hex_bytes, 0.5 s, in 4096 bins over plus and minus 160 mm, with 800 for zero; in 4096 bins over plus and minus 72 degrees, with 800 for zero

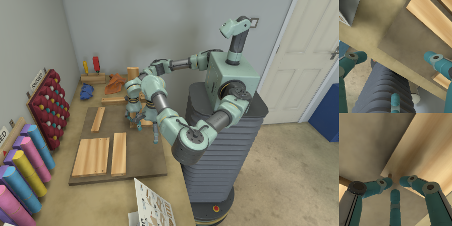R -170 822 934, -1 100 0, 99 1 16, 16, tips 0 -15 145, 15 8 147, -15 8 147. L -38 626 642, 0 100 0, -96 0 27, 108, tips 0 62 146, 54 -31 146, -54 -31 147. Base. Camera 900, 4 63 78, 100 -6 0

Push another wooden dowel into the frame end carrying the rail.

8067EF8B9800800800D908007A982D8008008008008008008008008008008008003D9800800800800800800800800800800800800
